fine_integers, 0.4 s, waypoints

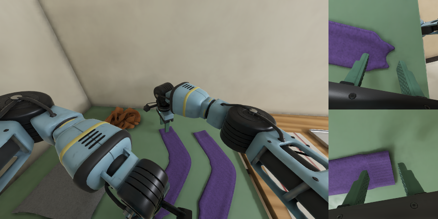R 617 1 880, -3 0 -100, 92 40 -2, 52. L 274 34 879, 1 -2 -100, -82 57 -2, 51. Base. Head 0 38. Camera 200 0 1322, 79 0 -62, 0 -100 0
61705,52,87999,-17129,-26091,245,5238,27398,3395,87881,-14534,27847,-289,5097,0,0,0,17,6647

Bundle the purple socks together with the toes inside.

62203,-832,85385,-17129,-26082,243,5238,27886,2914,85538,-14540,27848,-285,5097,-5,-3,0,20,6645
